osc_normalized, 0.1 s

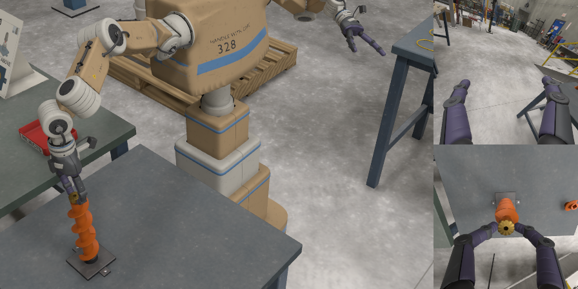R 188 -753 256, 0 0 -100, 100 -9 0, 26, tips 0 -21 146, 0 22 146. L 421 294 298, 86 -42 -29, -31 -88 36, 126, tips 0 75 146, 0 -74 147. Base. Camera 1057 -1205 1162, -51 58 -63, 75 66 -1

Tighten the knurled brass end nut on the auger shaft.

[0.002, -0.001, -0.001, 0.000, 0.000, 0.141, 0.51, 0.000, -0.010, 0.001, 0.000, 0.010, 0.001, 0.000, 0.000, 0.000, 0.000, 0.000, 0.000, -1.00, 0.000, 0.000, 0.000, 0.000, 0.000, 0.000, 0.000, 0.000, 0.000]
